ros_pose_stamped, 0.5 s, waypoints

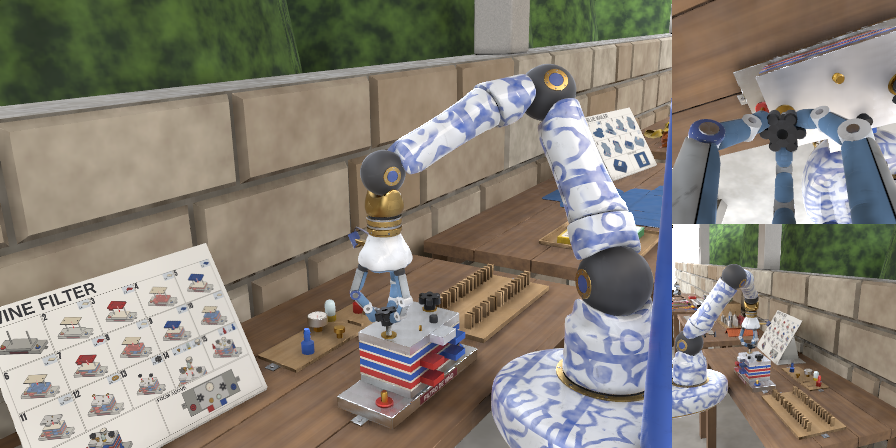R 385 164 166, 1 0 -100, -73 -68 0, 26, tips 0 -23 146, 20 8 145, -17 10 142. Base. Camera -229 998 630, 63 -73 -28, -77 -64 -5
pose: {position: {x: 0.3850, y: 0.1642, z: 0.1656}, orientation: {x: -0.917, y: 0.398, z: -0.003, w: 0.001}}
gripper: {position: 0.0262}
thumb: {thumb_x: 0.0000, thumb_y: -0.0226, thumb_z: 0.1457}
index: {index_x: 0.0198, index_y: 0.0082, index_z: 0.1448}
middle: {middle_x: -0.0166, middle_y: 0.0098, middle_z: 0.1416}
base: {forward: 0.0000, left: 0.0000, turn_left: 0.000}

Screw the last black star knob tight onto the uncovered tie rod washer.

pose: {position: {x: 0.3846, y: 0.1628, z: 0.1728}, orientation: {x: -0.917, y: 0.400, z: -0.003, w: 0.000}}
gripper: {position: 0.0115}
thumb: {thumb_x: 0.0000, thumb_y: 0.0069, thumb_z: 0.1285}
index: {index_x: -0.0157, index_y: -0.0105, index_z: 0.1186}
middle: {middle_x: 0.0139, middle_y: -0.0077, middle_z: 0.1207}
base: {forward: -0.0001, left: 0.0001, turn_left: 0.000}
